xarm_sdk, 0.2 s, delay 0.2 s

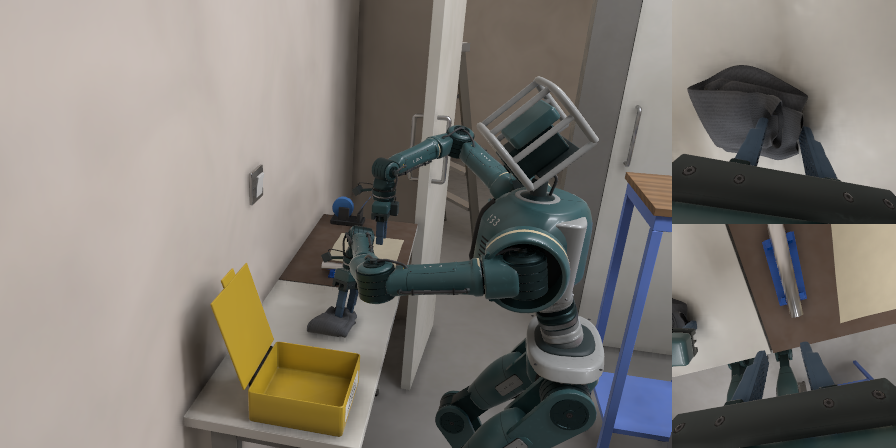R 430 -205 156, 0 1 -100, 1 -100 -1, 42. L 478 22 21, 11 27 -96, -34 -89 -29, 41. Base. Camera 145 1406 845, 24 -90 -37, -96 -27 3
right.set_servo_cartesian([430.1, -205.1, 156.3, -179.6, 0.2, 0.6])
right.set_gripper_position(321)
left.set_servo_cartesian([478.3, 21.6, 20.6, -163.1, -0.3, -21.0])
left.set_gripper_position(317)
base.move(0.0, 0.0, 0.0)

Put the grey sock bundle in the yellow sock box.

right.set_servo_cartesian([430.4, -204.8, 156.4, -179.6, 0.2, 0.6])
left.set_servo_cartesian([481.8, 30.4, 16.0, -162.9, -0.4, -21.0])
left.set_gripper_position(0)
base.move(-0.1, 0.3, 0.0)
